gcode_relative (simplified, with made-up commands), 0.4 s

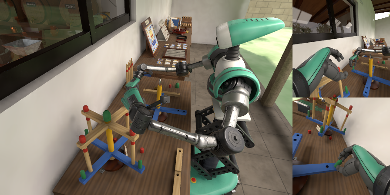R 594 51 118, -11 29 -95, 50 84 19, 21, tips 15 30 124, 24 66 124, 7 65 125, -10 43 56, -22 42 51. L 467 385 355, -1 -76 -65, -68 48 -56, 46, tips 15 -17 124, 24 -77 126, 6 -78 125, -10 -40 66, -22 -39 59. Base. Camera 317 978 774, 17 -81 -56, -98 -22 2

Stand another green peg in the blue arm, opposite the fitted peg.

T1 G91 G1 X15.4 Y-59.8 Z21.2 A0.9 B3.9 C-12.4 S32.7
T1 M100 (index) -0.1 -0.7 1.0
T1 M100 (ring) 0.1 -2.8 6.6
T1 M100 (little) 0.3 -2.3 6.8
T2 G91 G1 X0.0 Y0.0 Z0.0 A0.0 B0.0 C0.0 S45.5
